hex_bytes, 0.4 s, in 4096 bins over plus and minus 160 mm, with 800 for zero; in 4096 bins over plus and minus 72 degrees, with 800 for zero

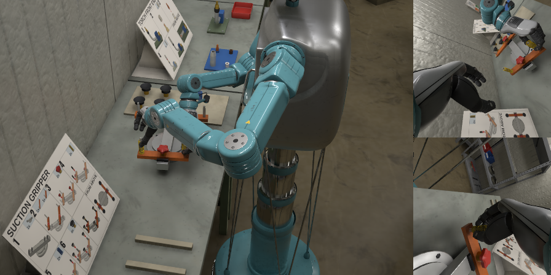R -61 1222 1453, -32 94 -11, 33 0 -94, 12, tips 15 33 124, 23 59 125, 6 60 125. L -188 1045 1302, -42 91 6, 19 15 -97, 52, tips 16 -13 125, 24 -80 125, 6 -80 125. Base. Camera 2167, 1 63 78, 100 -1 0

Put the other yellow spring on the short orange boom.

7EA8007DA800800800D8780079781B7FD82380D80081F80380080080080080080074D800800800800800800800800800800800800
